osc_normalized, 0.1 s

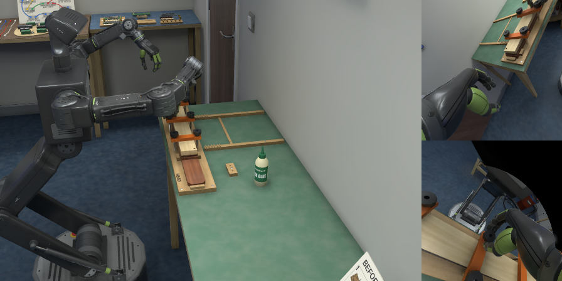R 404 -1 104, -1 1 -100, -100 3 1, 28, tips 15 23 125, 24 66 125, 7 66 125, -10 40 66, -22 39 59. L 370 438 150, 0 0 -100, -82 58 0, 37, tips 15 -21 124, 23 -73 125, 6 -73 125, -10 -40 66, -22 -39 60. Base. Camera 235 -1685 916, 17 86 -48, 98 -20 0

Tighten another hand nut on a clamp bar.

[0.004, -0.002, -0.004, 0.004, 0.005, -0.348, 0.79, 0.002, 0.025, -0.008, -0.001, -0.011, -0.004, 0.002, -0.014, -0.004, 0.000, 0.000, -0.006, 0.003, 0.000, -0.006, 0.002, -0.003, 0.000, 0.000, 0.000, 0.000, 0.23, 0.000, 0.000, 0.000, 0.000, 0.000, 0.000, 0.000, 0.000, 0.000, 0.000, 0.000, 0.000, 0.000, 0.000, 0.000, 0.000, 0.000, 0.000]
